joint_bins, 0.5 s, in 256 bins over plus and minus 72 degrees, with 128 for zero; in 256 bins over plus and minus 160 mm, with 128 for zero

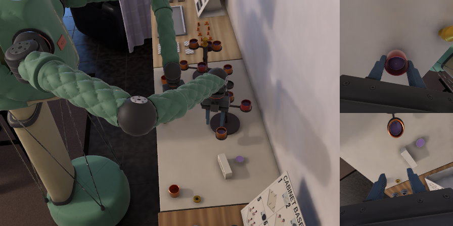R joints 97 44 -117 101 -95 81 -16, 794 -294 221, -7 -24 -97, 96 -29 0, 49. L joints 78 30 -114 110 -113 66 12, 635 38 44, 0 0 -100, -97 -26 0, 46. Torso joints 847. Base. Camera 633 -1355 1397, -2 70 -72, 100 -6 -8

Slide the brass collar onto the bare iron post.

123 142 121 132 117 119 122 113 137 122 135 122 143 134 122 85 129 128 128 128
